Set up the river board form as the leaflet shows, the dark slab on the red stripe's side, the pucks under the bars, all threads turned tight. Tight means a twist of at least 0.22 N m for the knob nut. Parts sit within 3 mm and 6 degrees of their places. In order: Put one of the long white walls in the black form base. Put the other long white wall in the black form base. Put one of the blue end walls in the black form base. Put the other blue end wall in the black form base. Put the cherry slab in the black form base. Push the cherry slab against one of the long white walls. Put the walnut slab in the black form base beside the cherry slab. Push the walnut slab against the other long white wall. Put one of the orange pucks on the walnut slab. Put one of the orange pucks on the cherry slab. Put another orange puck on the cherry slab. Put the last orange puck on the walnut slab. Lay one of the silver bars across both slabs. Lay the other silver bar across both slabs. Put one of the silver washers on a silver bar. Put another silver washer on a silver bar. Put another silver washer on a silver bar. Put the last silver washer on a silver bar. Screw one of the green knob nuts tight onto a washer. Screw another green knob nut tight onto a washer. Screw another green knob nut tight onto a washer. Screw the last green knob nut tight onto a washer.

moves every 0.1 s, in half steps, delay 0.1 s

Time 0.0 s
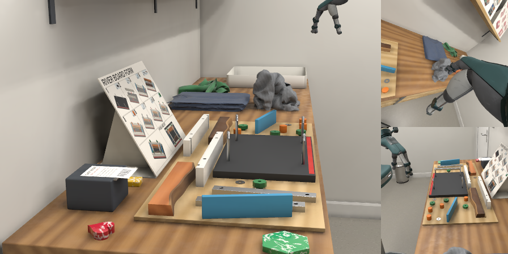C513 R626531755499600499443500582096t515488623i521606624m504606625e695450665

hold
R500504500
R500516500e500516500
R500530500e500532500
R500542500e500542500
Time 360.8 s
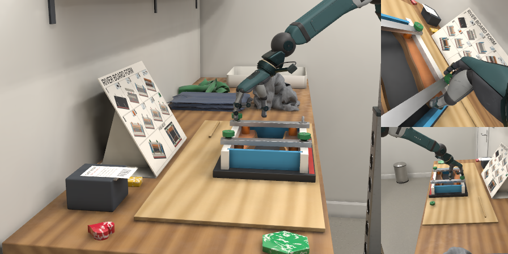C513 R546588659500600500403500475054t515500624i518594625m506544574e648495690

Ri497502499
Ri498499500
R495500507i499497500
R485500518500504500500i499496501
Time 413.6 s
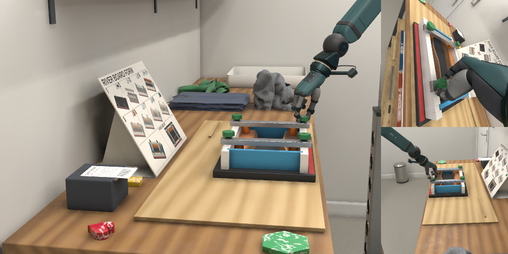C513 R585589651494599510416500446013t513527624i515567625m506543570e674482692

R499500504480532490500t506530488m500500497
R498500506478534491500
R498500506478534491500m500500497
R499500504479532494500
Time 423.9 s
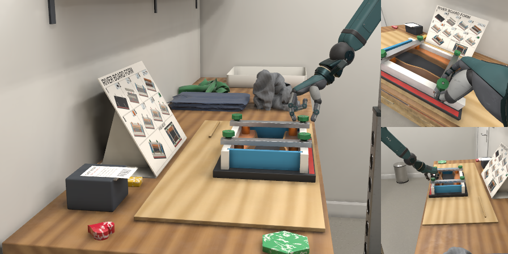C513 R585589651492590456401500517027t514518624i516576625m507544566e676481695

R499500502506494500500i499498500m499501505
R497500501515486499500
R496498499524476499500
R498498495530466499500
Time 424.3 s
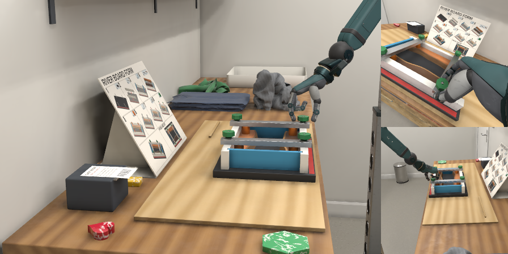C513 R585589651494592461401499512027t514518625i515576625m506543573e676481694

R498498493536458501500
R498498493537454504500
R498498493536452507500
R501498492533452508500
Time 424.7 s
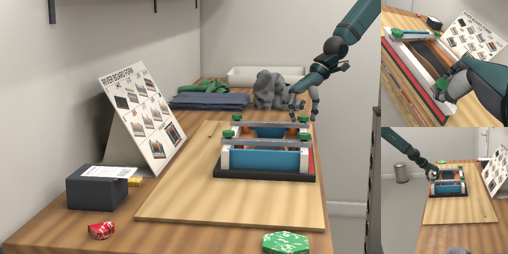C513 R585589651502599485402499482027t515518625i515576625m506544574e675482693

R503498493530454511500
R505500493527456514500
R504500495524460516500
R503500497520466514500
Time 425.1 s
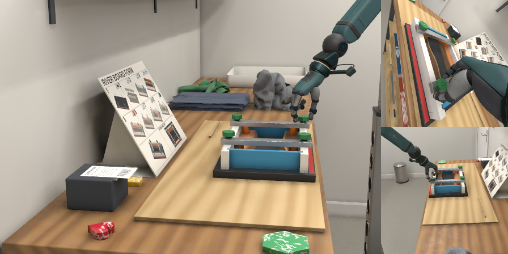C513 R585589651494600508414499449027t515518625i515576625m506544574e674482693

R503500497517472511500
R503500497514476509500
R501500496508486507500
R501500498503494503500
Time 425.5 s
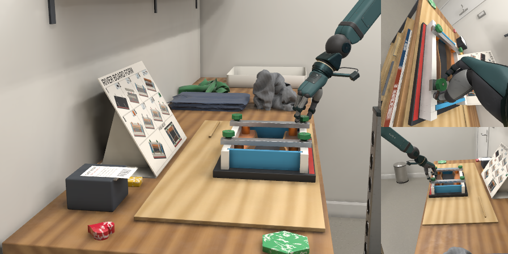C513 R585589651482597518428500431027t515518625i515576625m506544574e675482692

hold
hold
Rt501506500i500495500
hold
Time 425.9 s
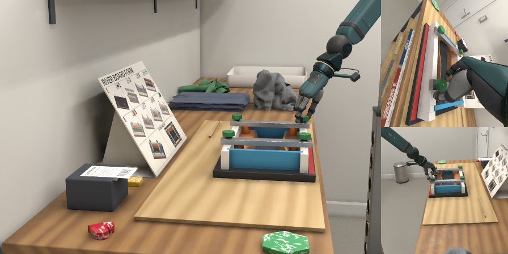C513 R585589651480596519429500429027t515518625i515576625m506544574e675482692

Rt500506500i500495500
Rt500505500i500495500
Rt500505500i500495500
Rt500500499i500495500
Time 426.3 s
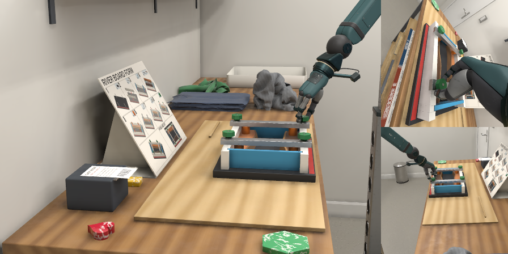C513 R585589651480596519429500429018t515524625i515570625m506544574e675482692

Rt500504499i500497500
Rt501516496i502486496m500500498
Rt502528491i503476491m500500497
Rt503533488i504471488m500500497
R500500500497506497500m500500497
R497498503489518489500t504532488m500500497
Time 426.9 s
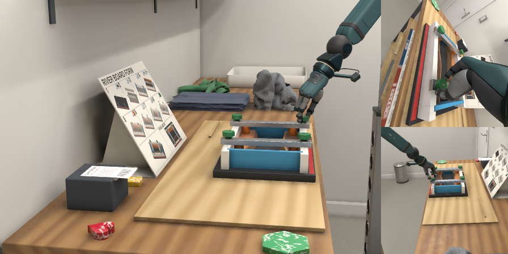C513 R585589651481596519429500430014t514526624i515566625m506544571e675482692

R496498505484530485500t505532488m500500497
R496500505480534484500m500500497
R496500505482534487500
R497500507481534488500t509532488m500500497
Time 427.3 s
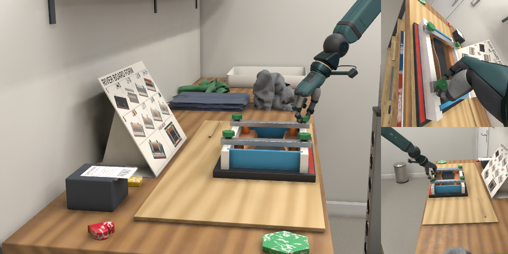C513 R585589650494599510416500446014t510526624i516566625m506544567e674482692

R497500507480534490500
R496500509480534490500t513532488m500500497
R498500512479534492500t516532488m500501498
R498500512477534493500
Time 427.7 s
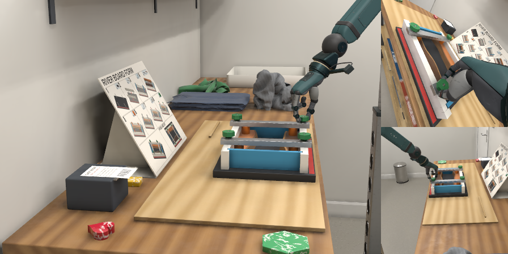C513 R585589650502600495405500468013t506527623i517566625m506544564e674482693

R498500510481530495500t518532488m500501499
hold
R499500508496506499500t520532488
hold
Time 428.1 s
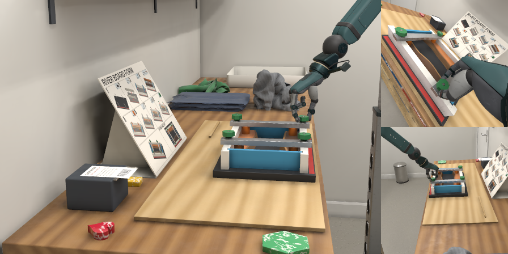C513 R585589650503599484402500483013t506528623i517567625m506545563e675482693

hold
Rt514520495i501482495
Rt502503499i500497499
Rt500498500i500502500
Rt500496500i500503500
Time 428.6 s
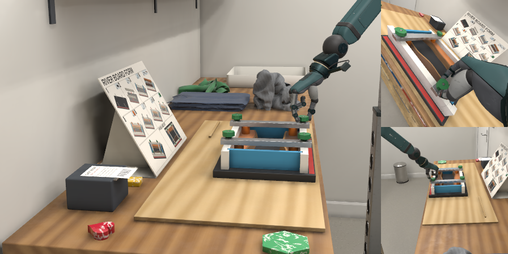C513 R585589651503599484401500483014t506528623i518568626m506545563e675482693

Rt502490500i499507500m500499502
Rt506481500i498517499m500499505
R499500502t507486501m500498507
Rt506492501i498507500m500499507
